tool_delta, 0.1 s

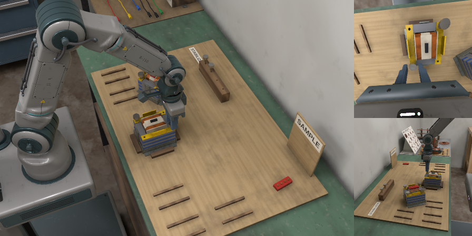R -22 1019 868, 0 100 1, -38 0 93, 28. Base. Camera 1138, 0 76 66, 100 1 0

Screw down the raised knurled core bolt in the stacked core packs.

R500500500500500436500 B500500500
